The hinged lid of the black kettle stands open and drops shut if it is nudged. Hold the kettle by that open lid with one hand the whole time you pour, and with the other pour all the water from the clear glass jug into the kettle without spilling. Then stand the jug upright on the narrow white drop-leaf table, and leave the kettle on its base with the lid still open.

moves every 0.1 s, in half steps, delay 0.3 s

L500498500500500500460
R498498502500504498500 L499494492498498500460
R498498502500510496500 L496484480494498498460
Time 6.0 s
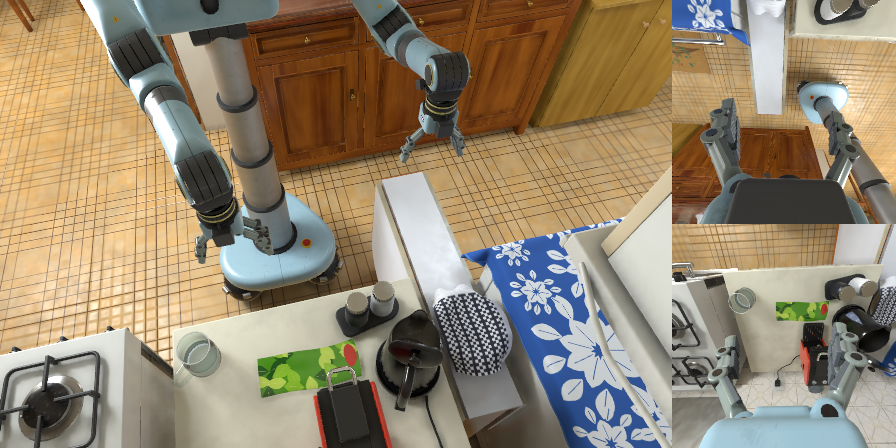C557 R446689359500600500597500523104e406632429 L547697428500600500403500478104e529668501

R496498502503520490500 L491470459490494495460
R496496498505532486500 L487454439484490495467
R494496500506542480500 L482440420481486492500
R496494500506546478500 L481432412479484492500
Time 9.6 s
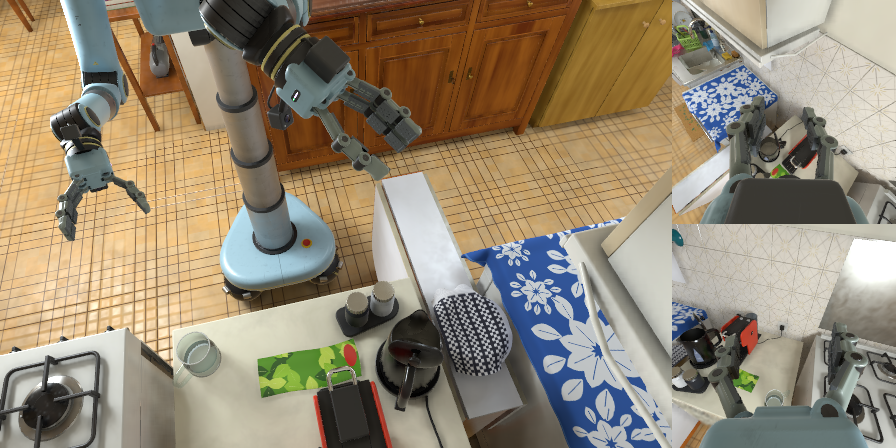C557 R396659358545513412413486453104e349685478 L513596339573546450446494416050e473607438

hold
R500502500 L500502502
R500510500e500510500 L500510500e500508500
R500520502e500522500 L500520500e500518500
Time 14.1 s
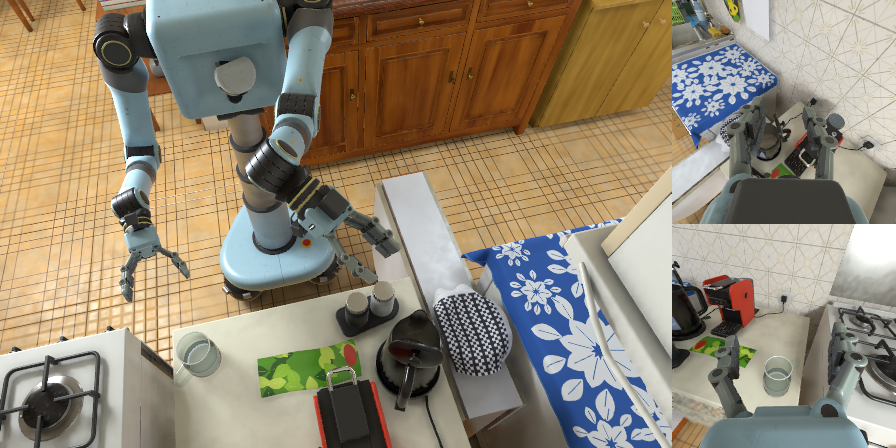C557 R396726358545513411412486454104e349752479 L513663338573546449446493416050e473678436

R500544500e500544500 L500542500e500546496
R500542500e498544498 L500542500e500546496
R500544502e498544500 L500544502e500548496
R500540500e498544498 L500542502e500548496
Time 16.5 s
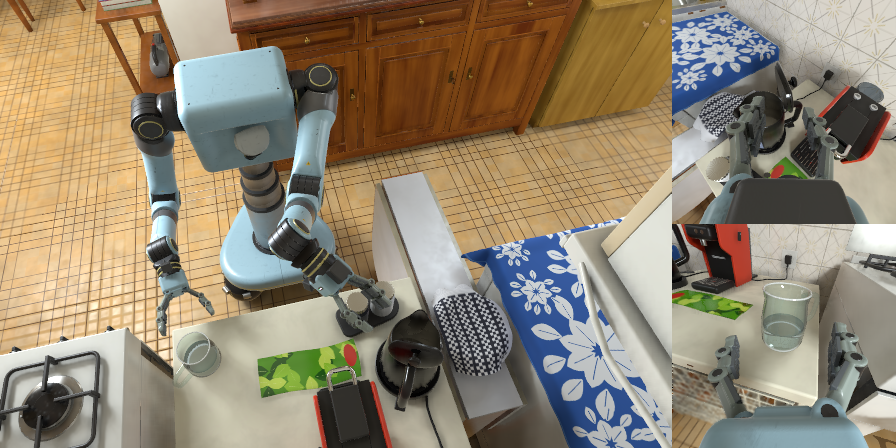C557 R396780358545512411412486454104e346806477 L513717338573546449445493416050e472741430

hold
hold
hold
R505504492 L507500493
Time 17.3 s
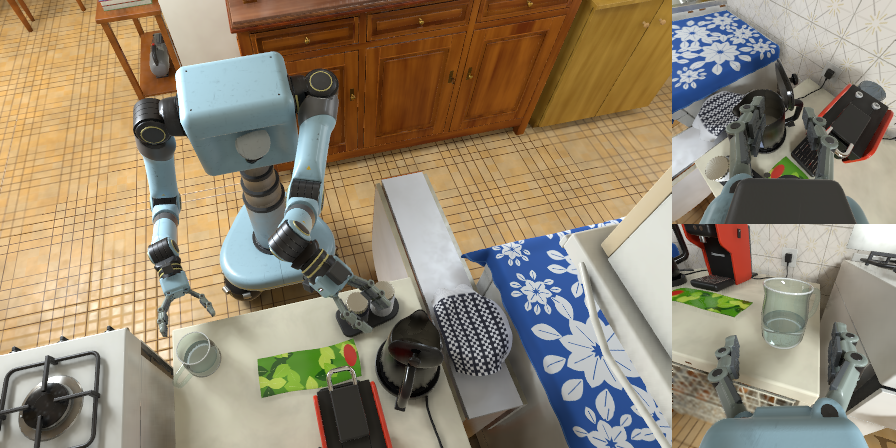C557 R396781357545512411412486454104e348807476 L513717337573546449446493416050e473739429

R522510452509502485500 L534516471488484495500
R522508456505502490500 L532522476490490497500
R521506458502502496500 L530526480
R517506465 L525522484
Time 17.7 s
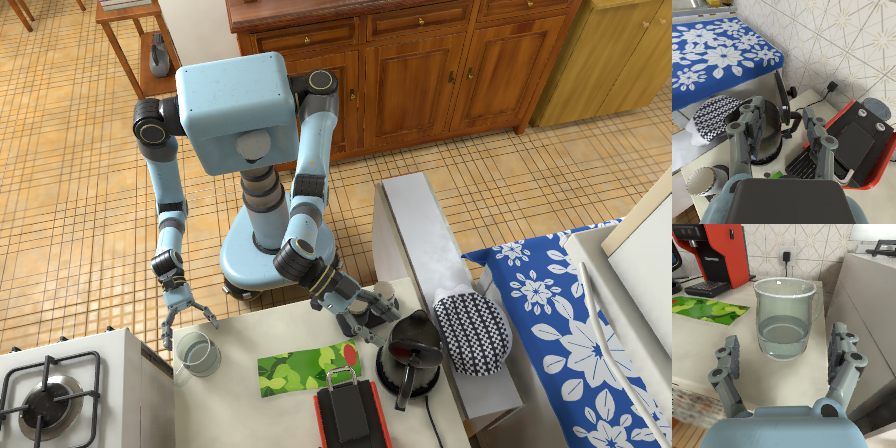C557 R401783347545512411411496455104e356807468 L520719330580540455456489411050e477730428

R514504473 L521520488
R510504481 L513514491
R509502483 L510514495
R507502489 L508510495
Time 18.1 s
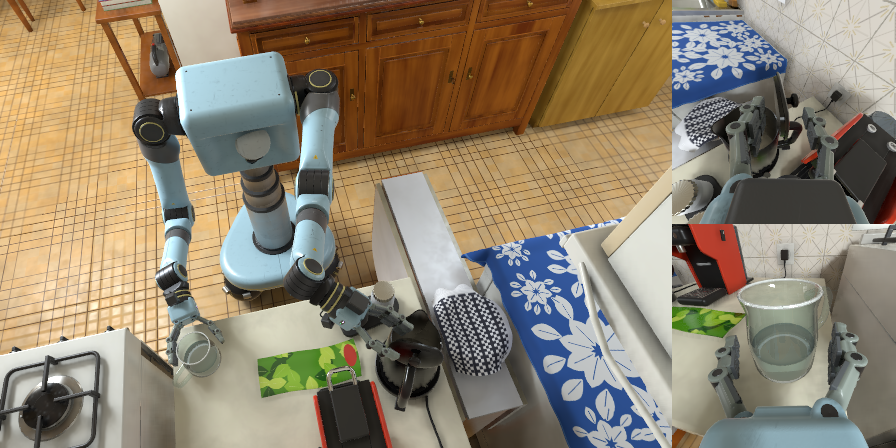C557 R405785339544513411411500455104e361806462 L526724326582538456458486410050e480726427

R505500492 L506506496
R500500496 L504502500
hold
hold
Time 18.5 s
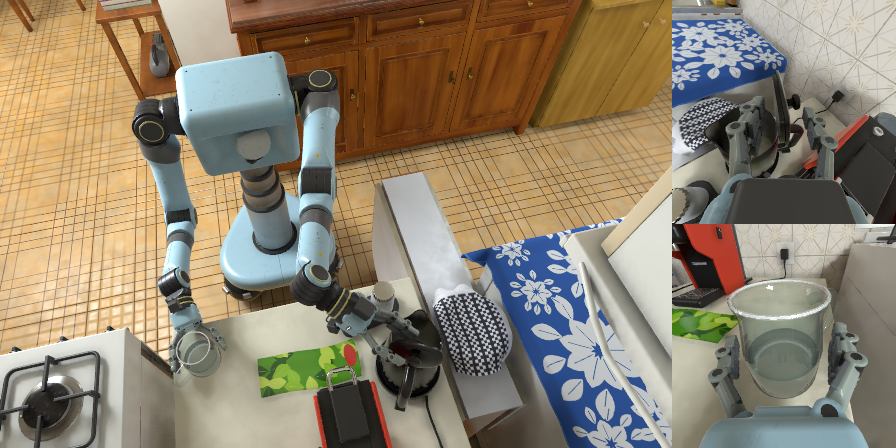C557 R406785336544513411411500455104e363805459 L528727325581538456458486410050e481724427

R500498502500500500460 L500498500500500500472
R500498502500500500460
R500500502500500500460
R500500500500500500465
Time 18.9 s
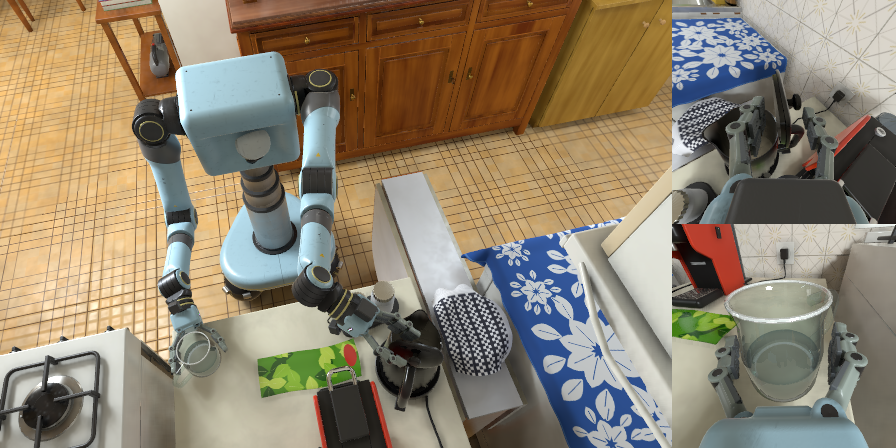C557 R406785335544513411410500455104e363805459 L529727325581538456458486410050e481724427

hold
hold
L498500502500500500496
R500494500 L496498504
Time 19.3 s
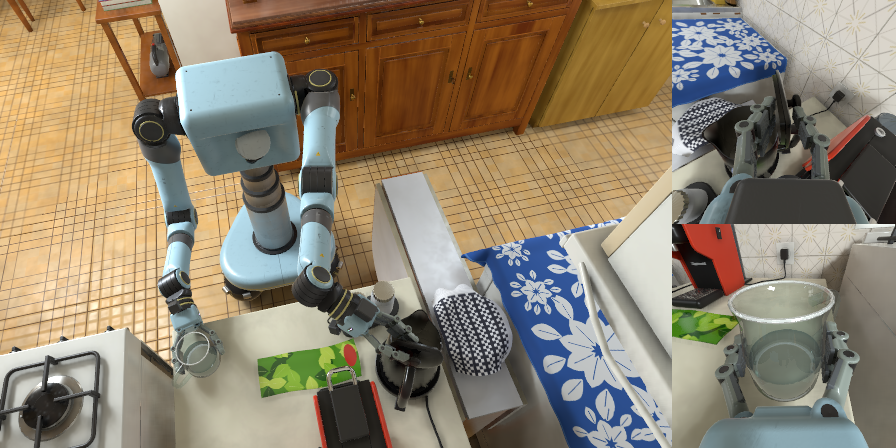C557 R406785335544513411410500455089e363805459 L529727325581538456458486410022e482724427

R500486500 L494498506500500500494
R500472500 L493498507
R500460502 L493498509500500500492
R500454502 L493500507500500500492
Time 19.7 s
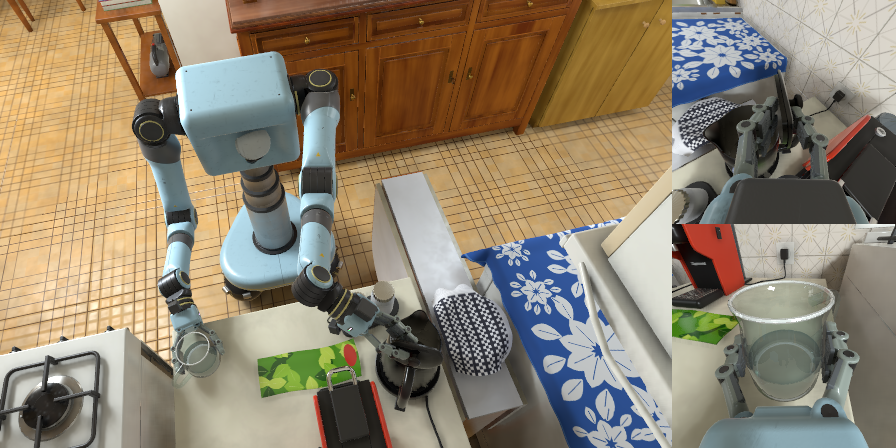C557 R406785335544513411410500455089e363805459 L528727325581538456458486410017e481726427

R500456502 L496500506502500498492
R500464502
R500476502
R500486502
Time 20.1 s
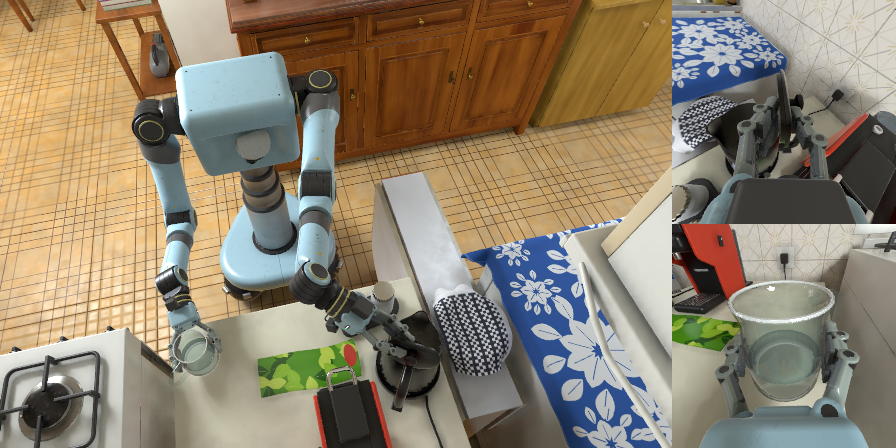C557 R406778335544513411410500455089e363804456 L527726326581538456458485411015e480729428

R500492500
hold
hold
hold
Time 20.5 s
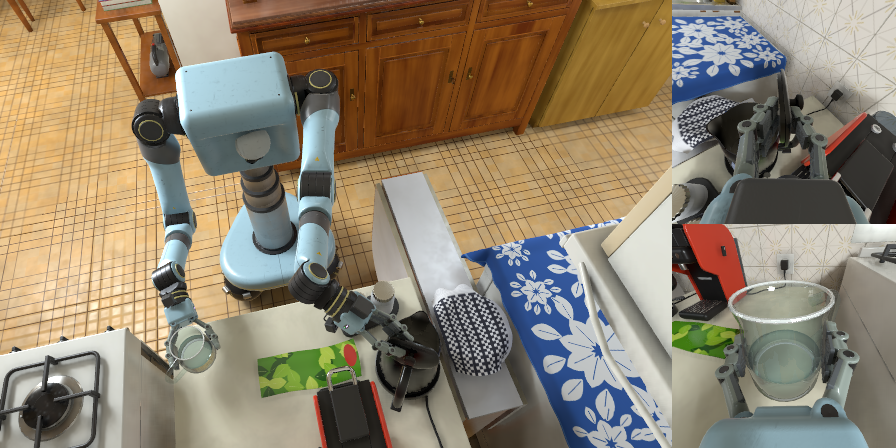C557 R406774335544513411411500455089e363804455 L527726326581538455458484411015e480729428

L502500506
R502496504
hold
R500494504
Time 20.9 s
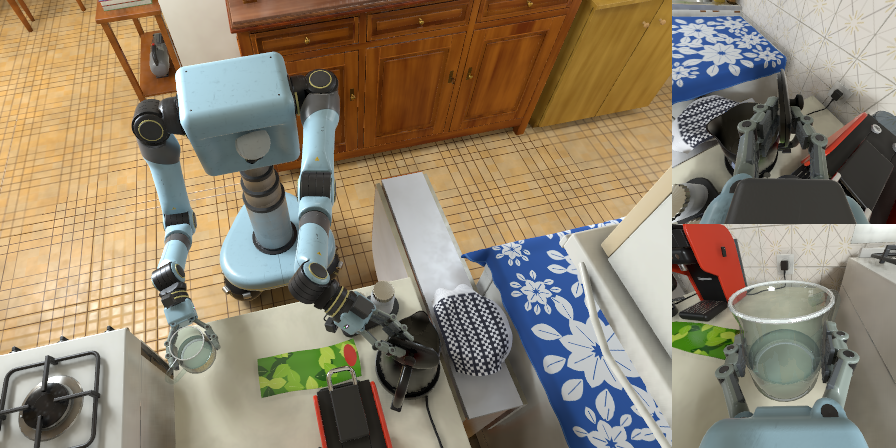C557 R406774335544513411411500455089e363804455 L527726326581538455458484411015e480729428

hold
R500496502
hold
R502494502 L502496504
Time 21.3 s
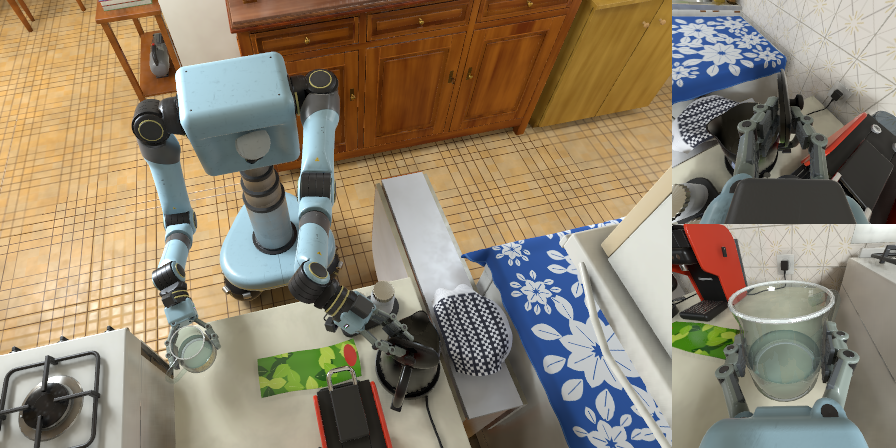C557 R406774335544513411410500455089e363804455 L527726326581538455458484411015e480730428

R500486502 L500486504
R504472496498498500500 L500470502
R509460491500494500500 L500450502502504496500
R513454485500488500500 L500444504500510496500
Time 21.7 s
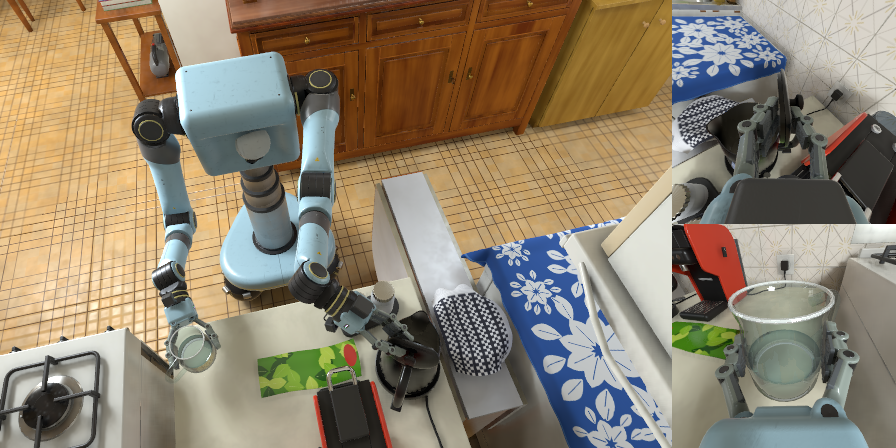C557 R407774335544513411410500455089e364804455 L527726326581538456458485410015e480729428

R518456479500486500500 L502454506500514496500
R520460476500486500500 L507466511500520496500
R520464476500486500500 L511474515500526498500
R520466478498486500500 L516480521500532498500
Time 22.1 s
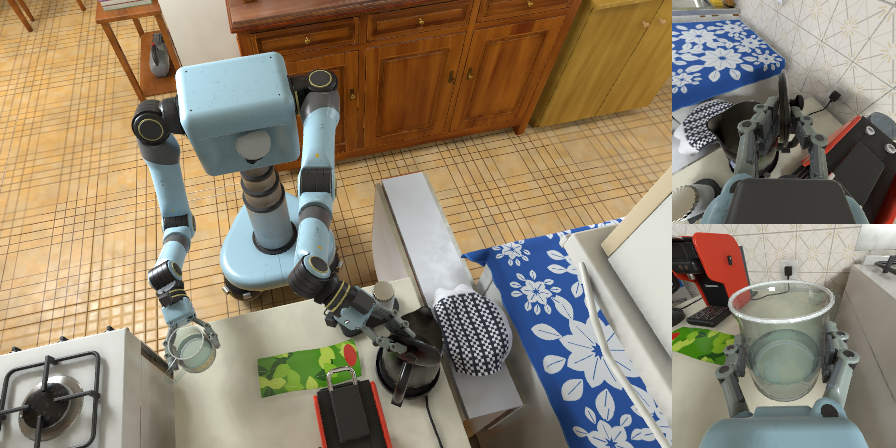C557 R409766333549513414413500450089e364800447 L527719326579539453454487412014e481727428

R520470478498486498500 L516480525500538498500
R518472477500488498500 L520482528500540498500
R516476479500490500500 L520484528500542498500
R514478481500490502500 L520486526500542498500
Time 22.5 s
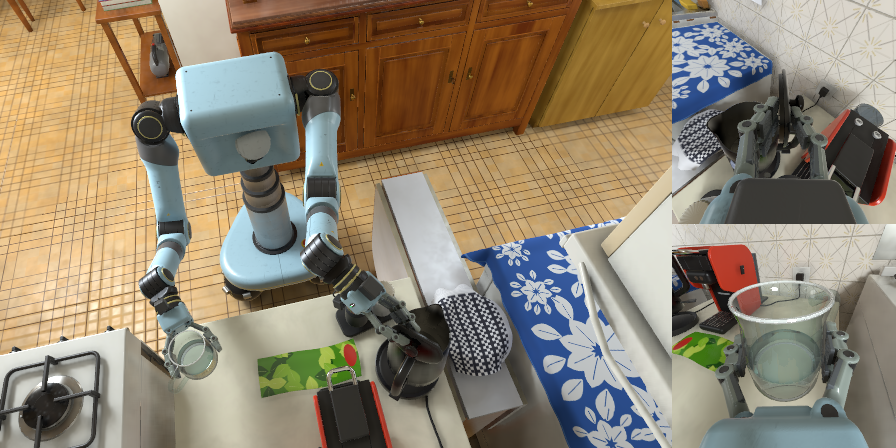C557 R413760327557513419418500442089e364795438 L529715329568540438437487423014e486741429

R513480483500490500500 L518486526500542498500
R511478485500492500500 L516486525500542498500
R511480485498494500500 L514484527500542498500
R511482485498494500500 L512484527500542500500
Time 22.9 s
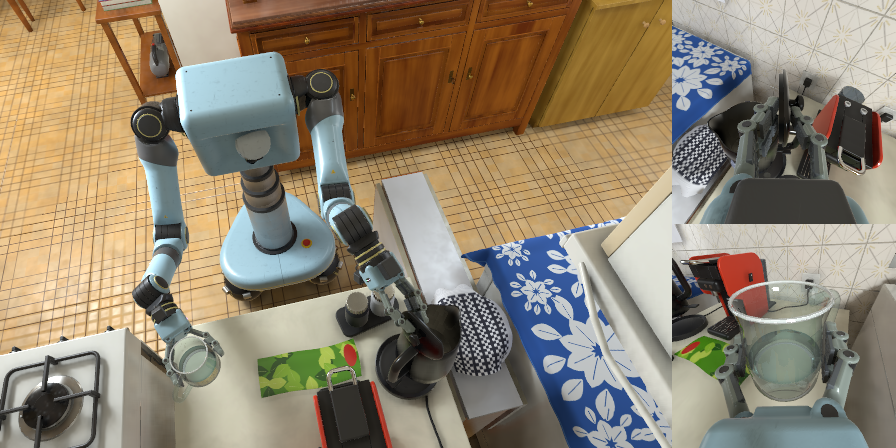C557 R417756322564513424423500436089e365790431 L533713334546540421417487445014e497749433

R511482485500494500500 L508482527500542500500
R509482487500494500500 L506482525498544498500
R509482487500494500500 L504480524496544498500
R509482487500494500500 L502478524496544500500
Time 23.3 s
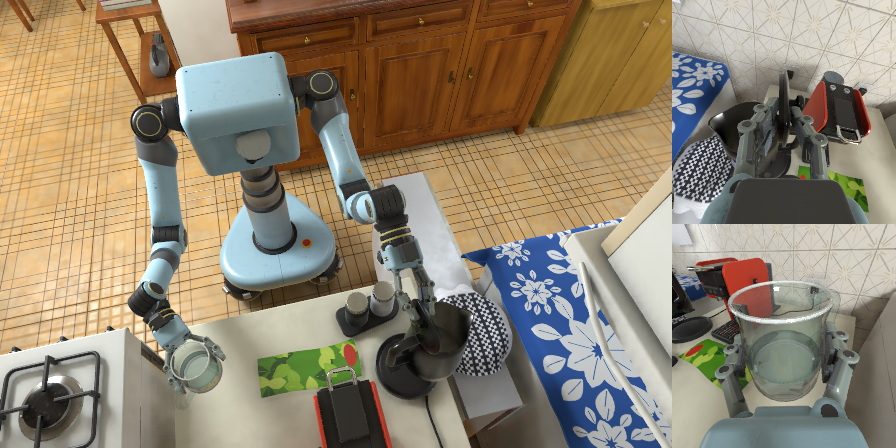C557 R419753318568513427427500432089e366786427 L535711339521541411405487471014e511750437

R511482487500494500500 L496476524498542500500
R511482489500494500500 L490472521498542500500
R513482489500494500500 L482470521496542500500
R515482489500492500500 L476468518496542502500
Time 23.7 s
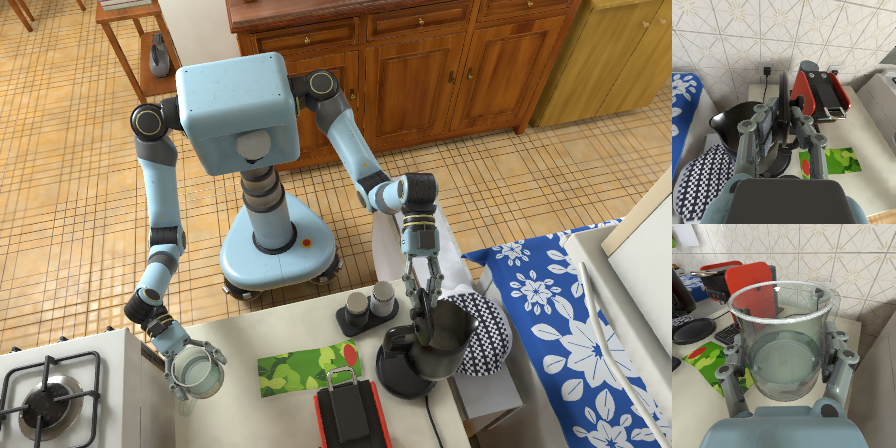C557 R421750315571513431430500429089e367781422 L536708343493541409401488502014e524747442

R517480489500492500500 L469464518496542502500
R517480491498492500500 L457462515498544500500
R521478494498492500500 L447460514498542498500
R524480496500490500500 L435458515502542498500
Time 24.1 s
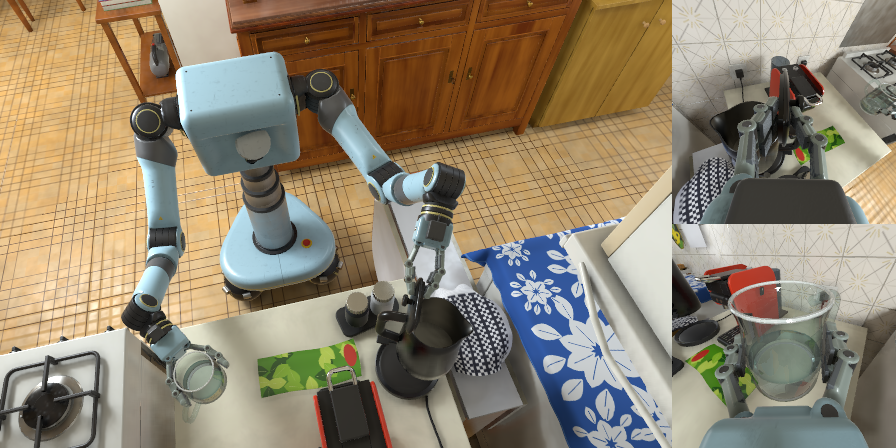C557 R425747312574513435434501425089e369776418 L532703346466540415406487531014e528739443

R528478496500488500500 L425460514504540496500
R532476499500486500500 L415464515507540493500
R536474503500484500500 L404470516505538492500
R542474507500484500500 L398480518504536494500
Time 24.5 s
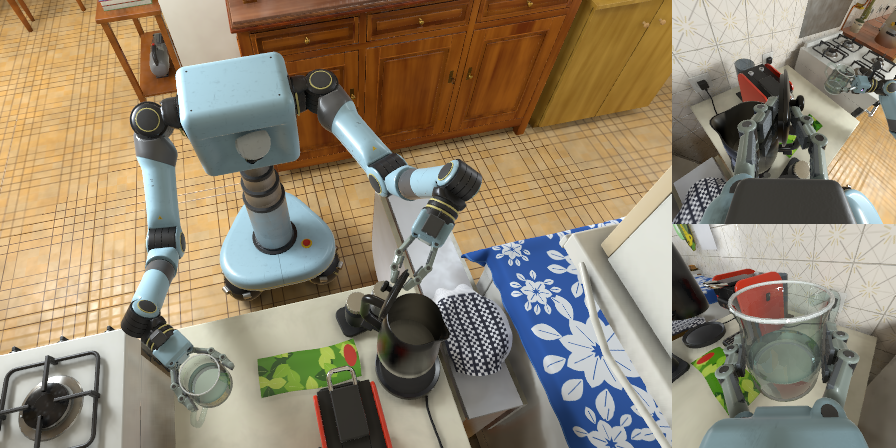C557 R430744310579513440439500421089e372771415 L521696349442542430420487558014e525726439

R543474509498484500500 L398492520500532496500
R545476510498482500500 L400502524498530498500
R547476514500482500500 L402514526498528500500
R549476516500482500500 L405524531500524502500
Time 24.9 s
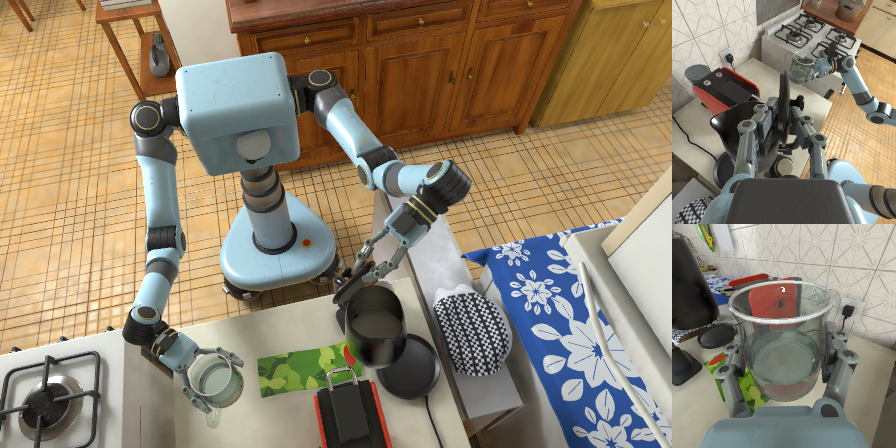C557 R438739310585513449448500414089e376763411 L501692352429548449437487576014e516718435

R549478518500482500500 L409534533500520502500
R549478520498480500500 L415542535498518500500
R548476522494480500500 L419550536498518500500
R546474524488482499500 L427556536498514502500
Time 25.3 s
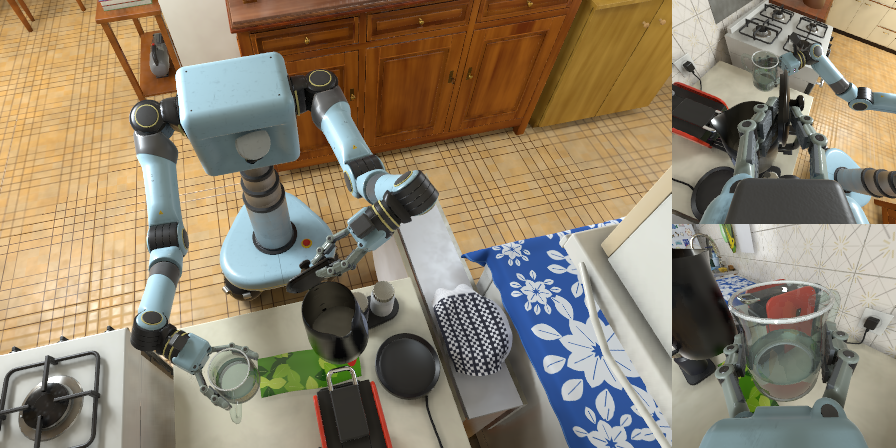C557 R448736312591513460460500408089e380755408 L482696357421548462451487586014e508727432

R546472526482482501500 L435558537500512502500
R540472525476486500500 L445556536500510500500
R530470524470488498500 L455548531500508500500
R522472526466490497500 L466536523500506500500
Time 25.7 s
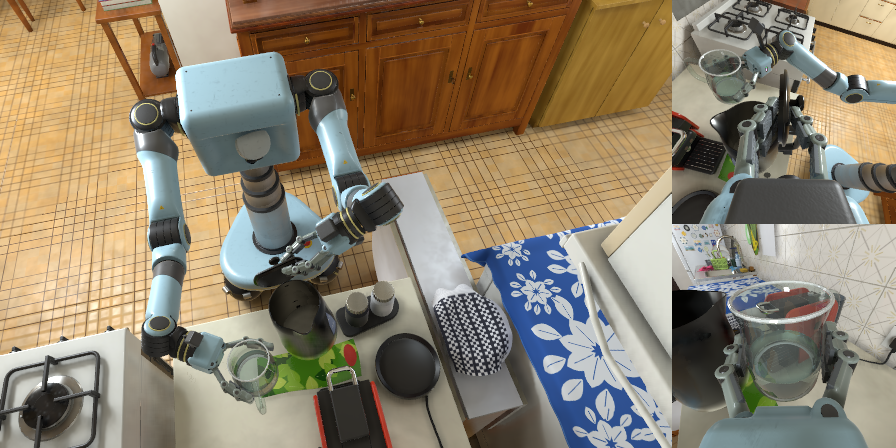C557 R458732316596511473473495404089e385747406 L466708363417548470460488591014e500742432

R514472523464492497500 L478524518
R508474523464496495500 L487512513
R501478518462498495500
R499482516464500495500
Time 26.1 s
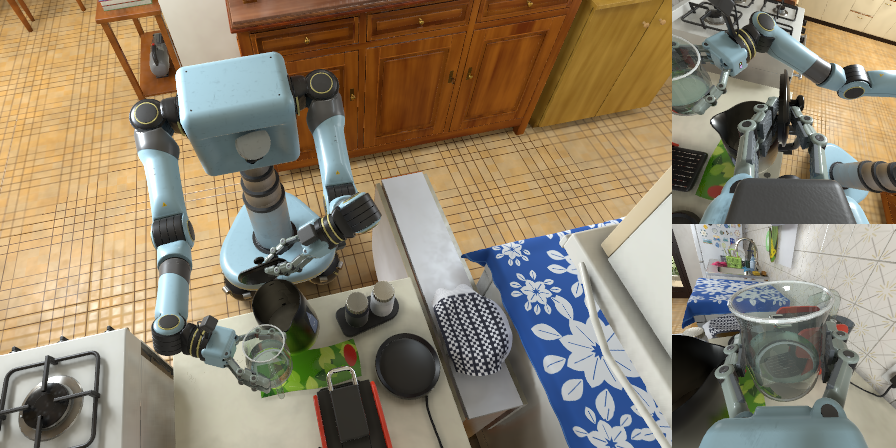C557 R464727320598505479481474405089e387747407 L457717368416548475465487593014e495751433

R499484514466500495500
R499486516468500495500 L502496502498500502500
R499486514472498498500
R499488512478498498500
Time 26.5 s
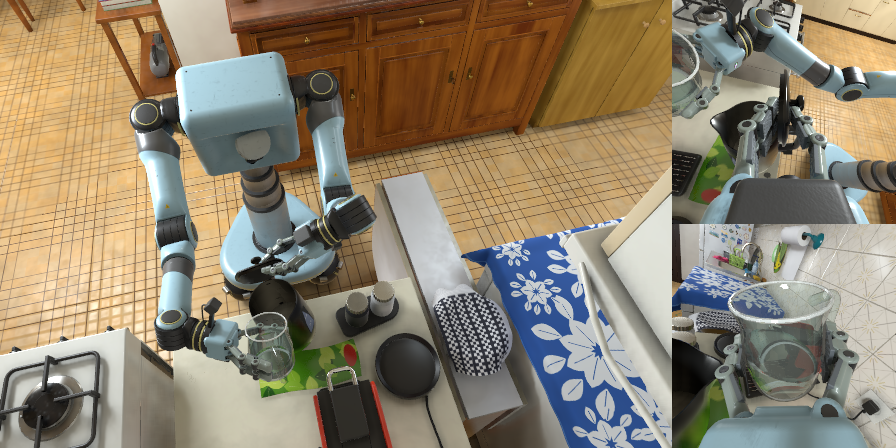C557 R464723323598497480481452415089e388752408 L456719369416548476466487593014e494752434

R499492508486500499500 L500494504498500500500
R498494506492500497500
hold
R500494504498500500500
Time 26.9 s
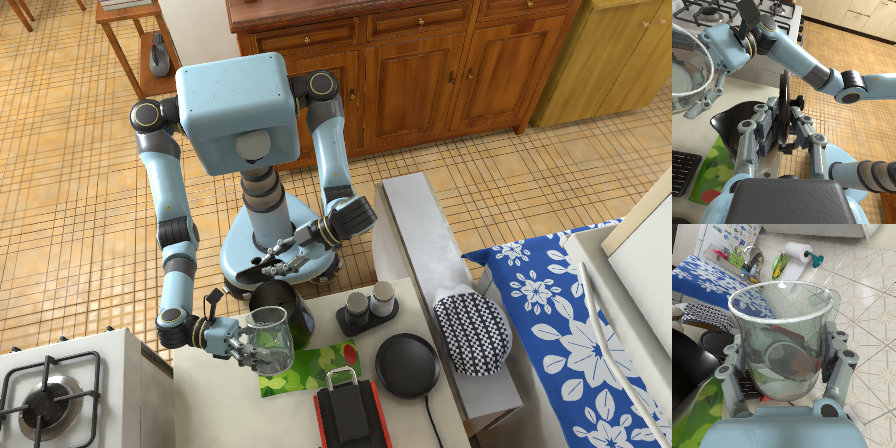C557 R464722326598492481480437425089e388753409 L456719369416548475466487593014e494753434

R500496504
hold
hold
hold
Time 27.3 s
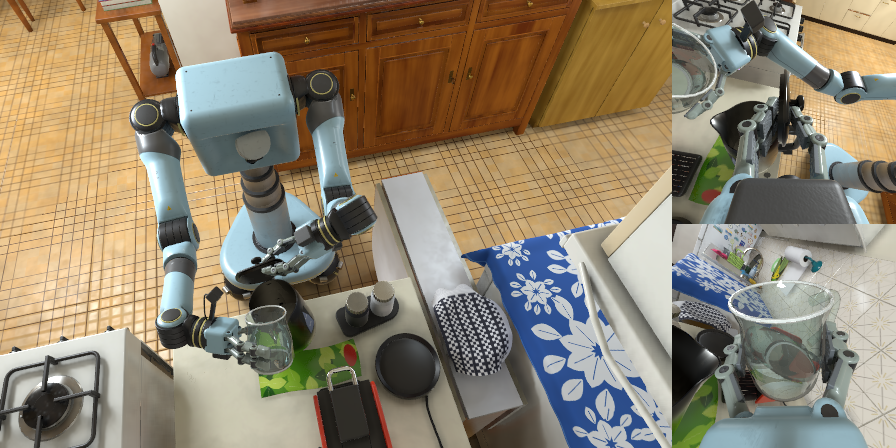C557 R464721326598491481480436426089e388754409 L456719369416548475466487593014e494753434

hold
R500494504 L500494506
hold
hold
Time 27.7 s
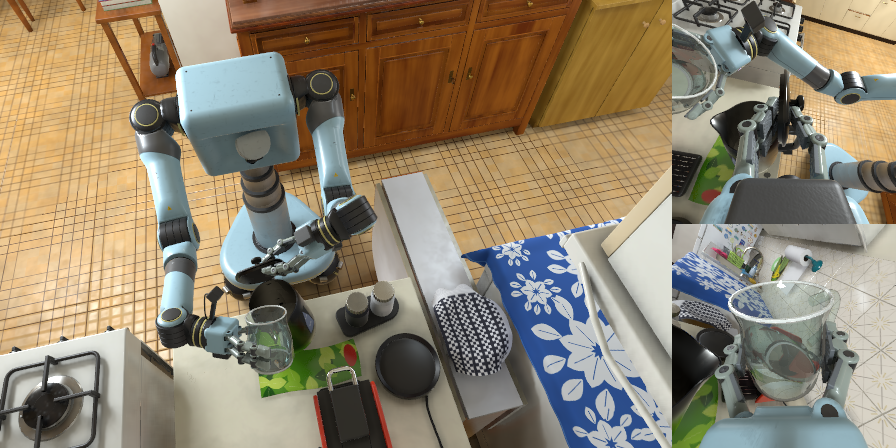C557 R464721326598491481480436426089e388754409 L456719369416548475466487593014e494753434

hold
R502494506494500500500
R501492508486500499500
R501492508480500496500 L500494504
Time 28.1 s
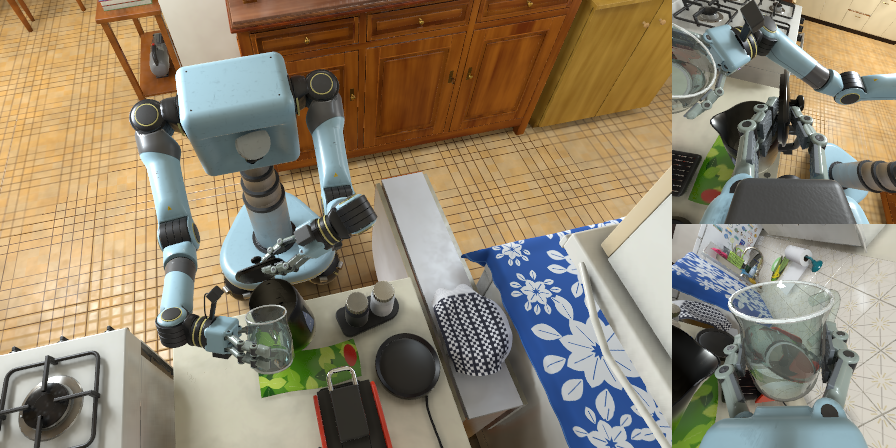C557 R464721326598491481480436426089e388754409 L456719369416548475466487593014e494753434

R501494508474500496500
R501494510472500496500
R499494512470500498500
R499494512472500498500
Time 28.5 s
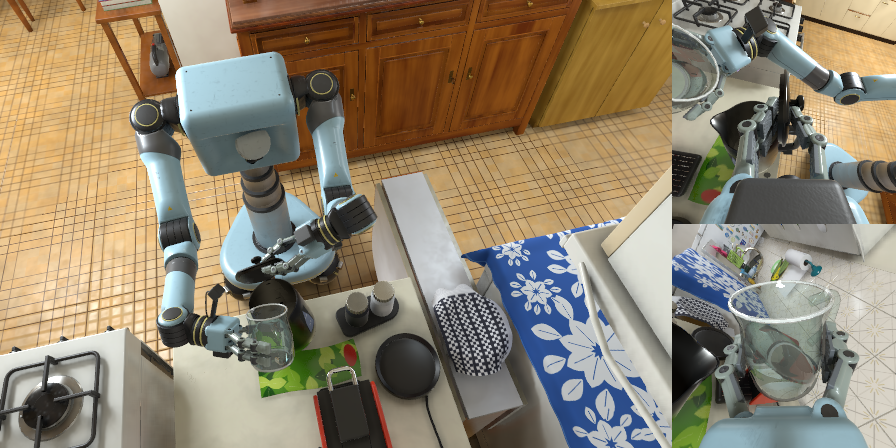C557 R465721327598488482479429433089e388755410 L456719370416548475466487593014e494753434

R497494510474500498500
R499492508476500496500
R500492506478500496500
R500492506478500496500
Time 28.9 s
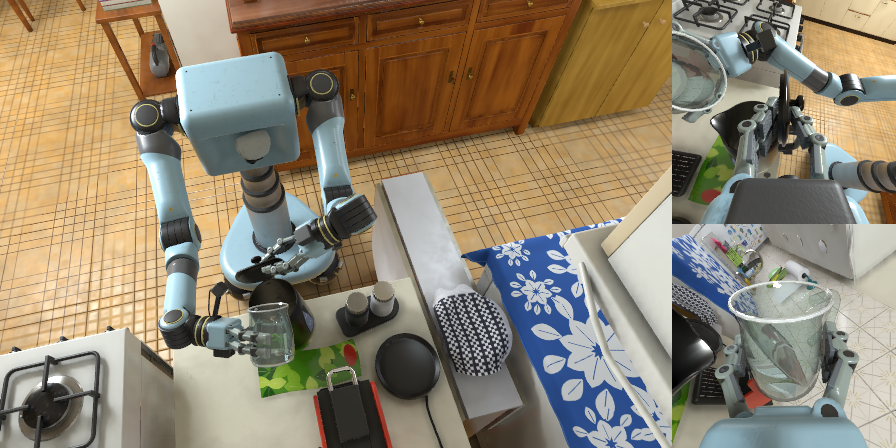C557 R465720329597483485477417449089e388756410 L456719370416548475466487593014e494753434

R500492506478500498500
R497494508478500498500
R499492508478500498500
R499492510478500498500
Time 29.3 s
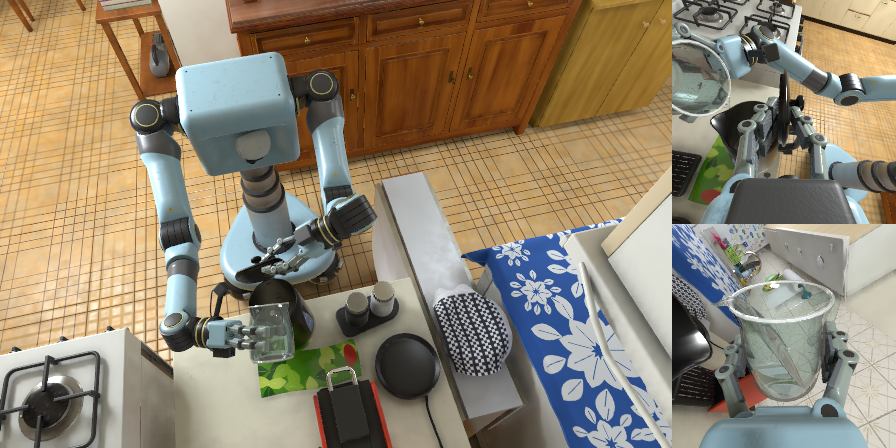C557 R465720329597478488475411463089e388755410 L456719370416548475466487593014e494753434

R499490512478500498500
R499490512478500498500
R497492512478500496500
R497492512478500496500
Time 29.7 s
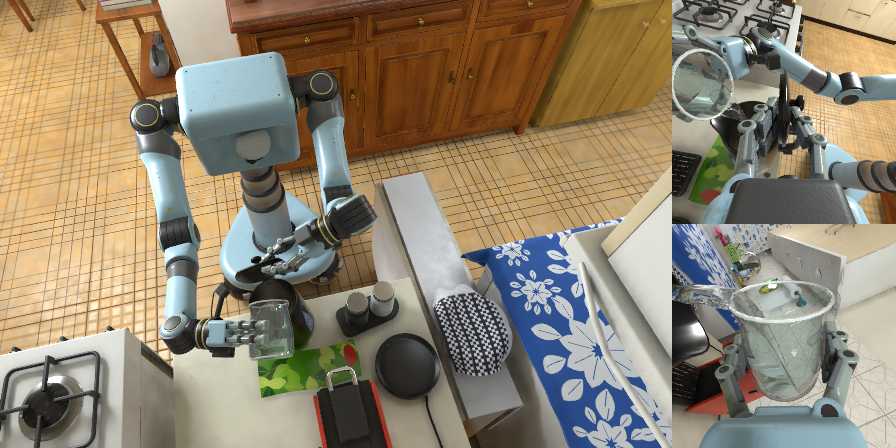C557 R465719330597476492474406477089e388755409 L456719369416548475466487593014e494753434

R499492514478500498500
R499490514478500498500
R499490516478498498500
R499490516478500496500
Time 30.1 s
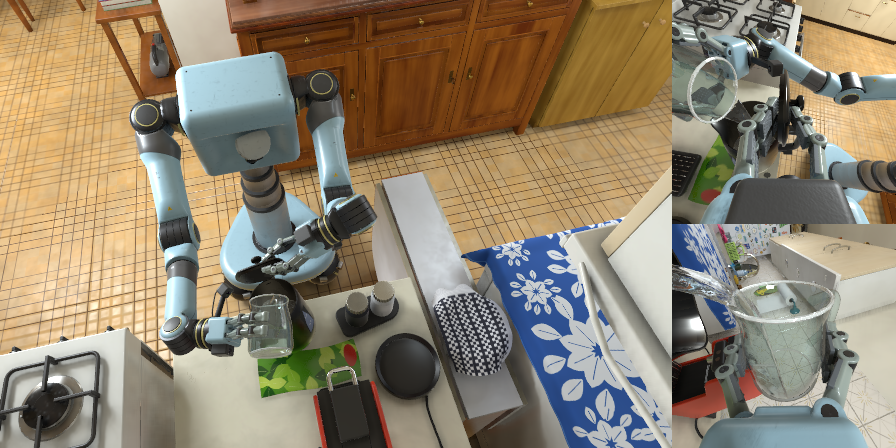C557 R464718332596473495473404492089e388754409 L456719369416548475466487593014e494753434

R499490516476500496500
R499490518474500496500
R496488520474500498500
R496488520472500498500
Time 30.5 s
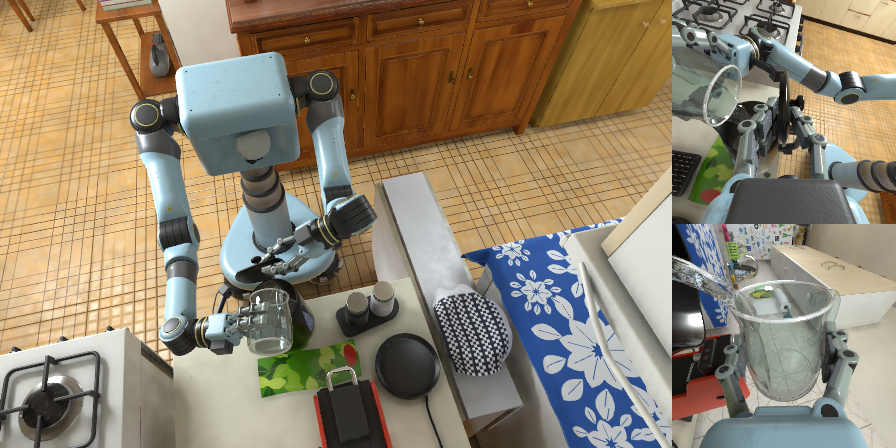C557 R464717335596471500471405507089e388754409 L456719369416548475466487593014e494753434

R498488522472498498500
R498488522472498496500
R498488522476500496500
R497490518480500498500
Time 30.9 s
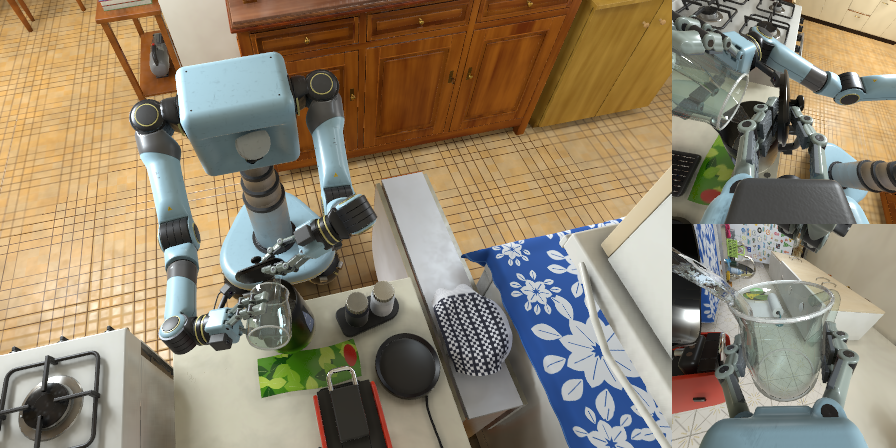C557 R464715338595470506469408525089e388754409 L456719370416548476466487593014e494753434

R499492514484500499500
R499496510490500499500
R500498506
hold
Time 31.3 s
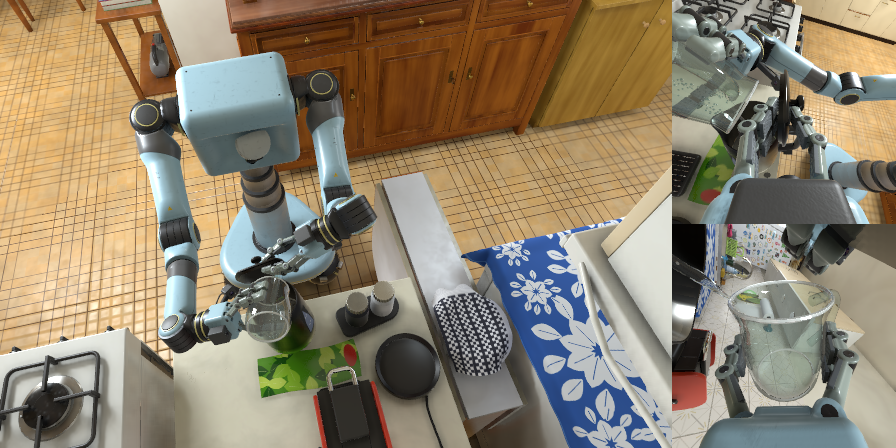C557 R463714342595469511468414539089e388754409 L456719370416548476466487593014e494753434

hold
hold
hold
hold
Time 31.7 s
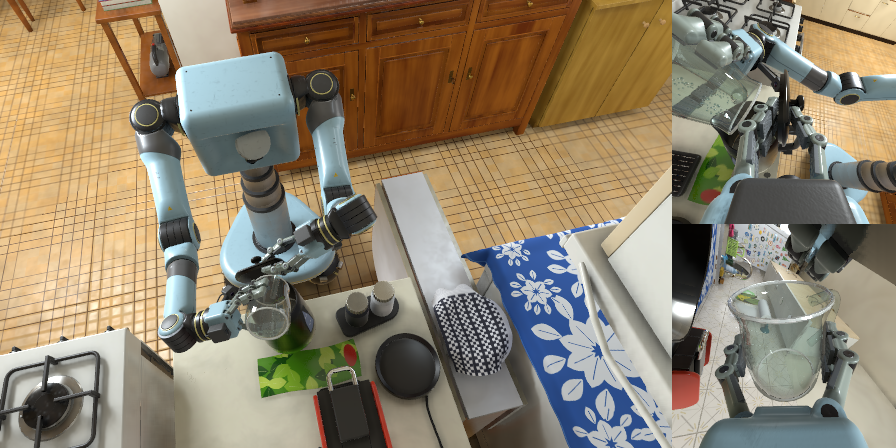C557 R463714342594469512467415542089e388754409 L456719370416548476466487593014e494753434

hold
hold
hold
hold
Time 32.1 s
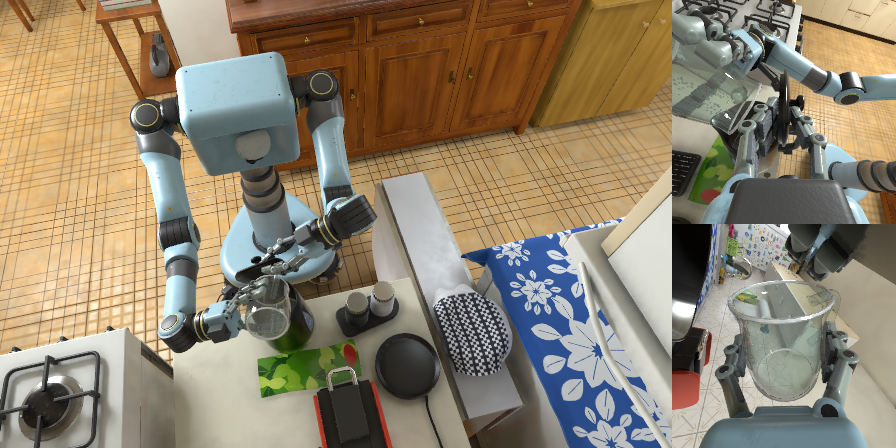C557 R463714342595469512467415542089e388754409 L456719370416548475466487593014e494753434

hold
hold
hold
hold
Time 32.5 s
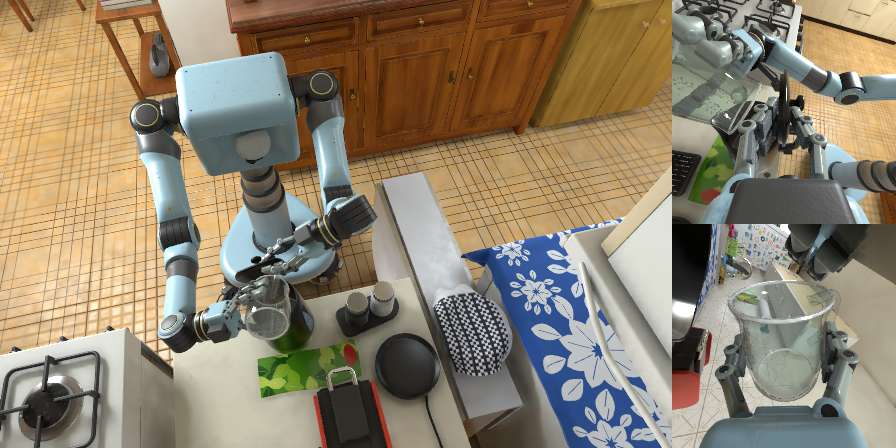C557 R463714342595469512467415542089e388754409 L456719370416548475466487593014e494753434

hold
hold
hold
R500498496510500501500
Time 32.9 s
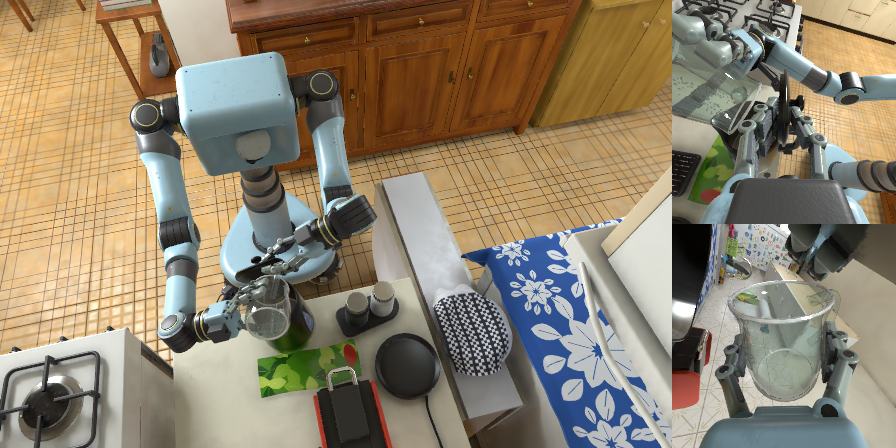C557 R463714342595469512467415542089e388754409 L456719370416548475466487593014e494753434

R501502488520500502500
R504506478536500503500
R504510470548500506500
R505514466558500507500
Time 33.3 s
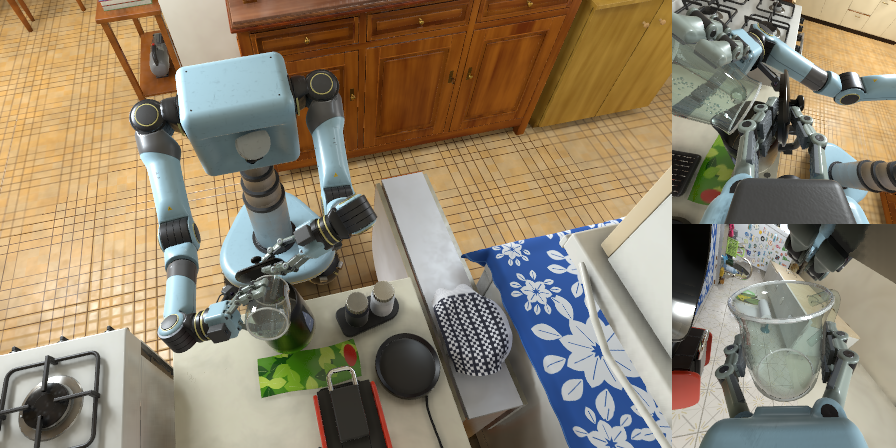C557 R463714341595469510468413538089e388754409 L456719370416548475466487593014e494753434

R503514464564502507500
R503514468570502508500
R502510472572500508500
R502510480572500508500
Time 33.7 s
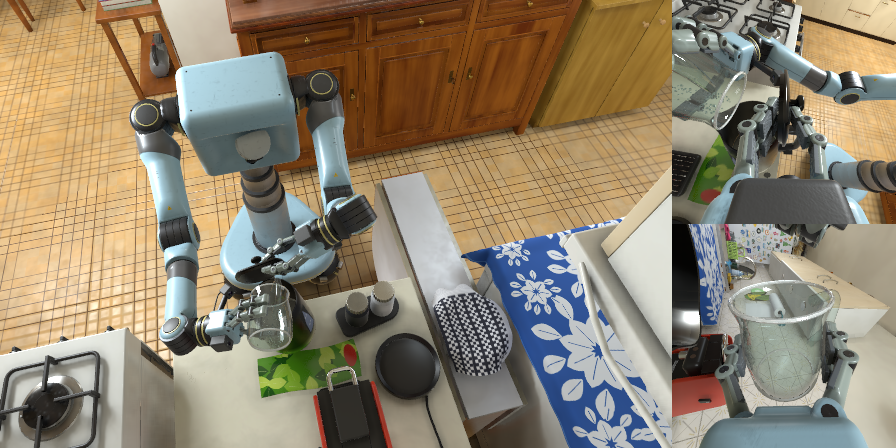C557 R464717335596471500471404505089e388754409 L456719370416548475466487593014e494753434

R501508486572502508500
R501506488572502508500
R501506486572500508500
R500510480570500508500
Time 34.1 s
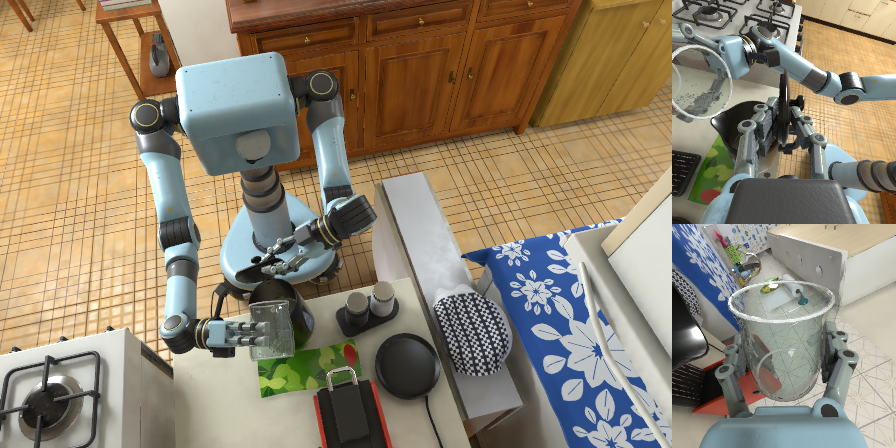C557 R465720329597480487477413457089e388756410 L456719369416548475466487593014e494753434

R500516478568500507500
R498524480566502507500
R491534483564502507500
R479548488558506507500
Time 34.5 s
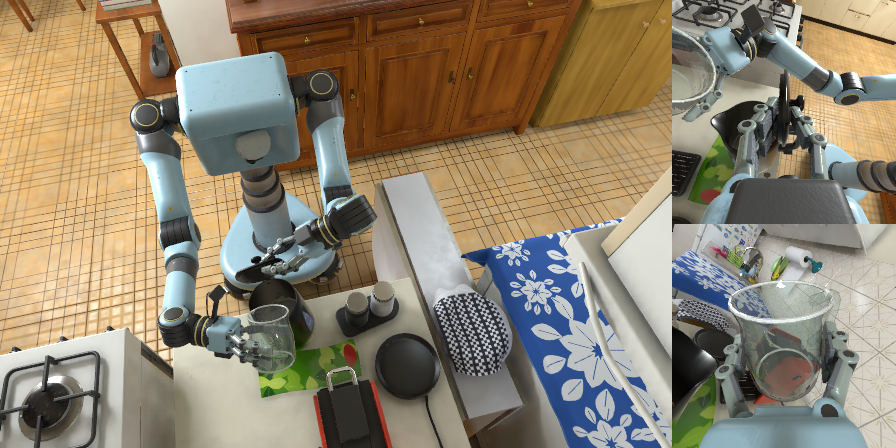C557 R465723325598494480480444420089e388752408 L456719370416548475466487593014e494753434

R466558493550510504500
R454570502540514503500
R443576510532518501500 L500492502496500502500
R435580515518524499500 L500486500496496502500
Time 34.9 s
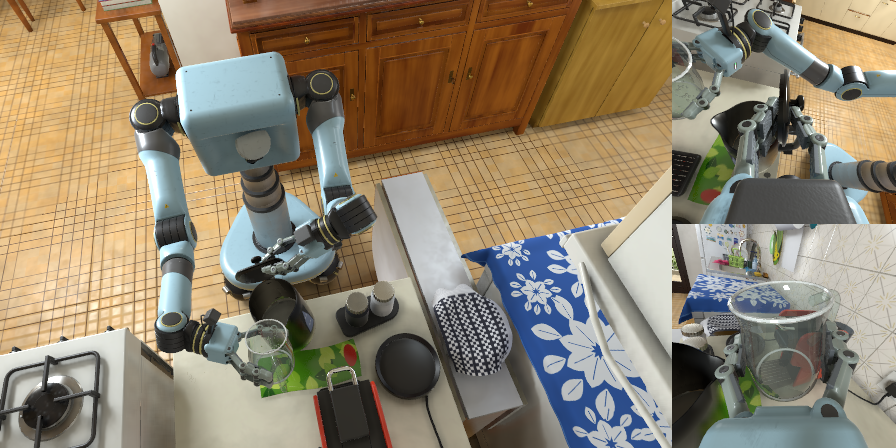C557 R463731321597508478479482404089e386752408 L456719370416548476466487593014e494753434

R430580521506528498500 L502480496496492500500
R428584524500536500500 L505470490498484500500
R430586526498542500500 L509460485498478500500
R430588526498546500500 L516450481496472502500
